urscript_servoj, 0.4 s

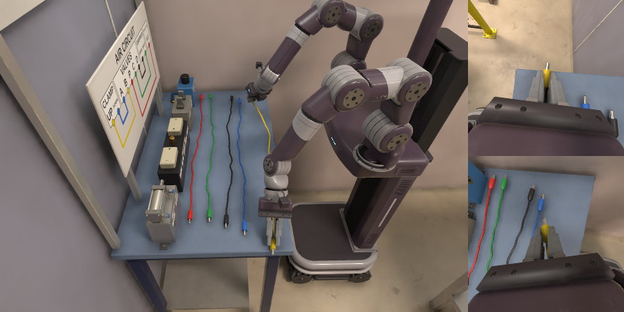R joints -11 -7 63 91 118 -41 131, 425 -250 82, 27 -54 -80, -92 -38 -5, 14. L joints 12 5 71 78 103 -41 140, 394 404 18, 6 66 -75, 100 -9 0, 14. Torso joints 677. Base. Camera 498 835 787, 1 -72 -70, -100 1 -2
servoj([-0.1906, -0.1205, 1.0975, 1.5805, 2.0560, -0.7156, 2.2867]) # right
rq_move(218) # right
servoj([0.2102, 0.0839, 1.2409, 1.3586, 1.8053, -0.7083, 2.4441]) # left
rq_move(218) # left
set_torso([0.677])
set_base([0.000, 0.000, 0.0000])

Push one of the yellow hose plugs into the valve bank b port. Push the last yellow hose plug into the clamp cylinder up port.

servoj([-0.3036, -0.0765, 1.0267, 1.5518, 2.1019, -0.6663, 2.1746]) # right
rq_move(255) # right
servoj([0.1863, -0.0227, 1.1455, 1.4740, 1.8260, -0.7007, 2.2574]) # left
rq_move(255) # left
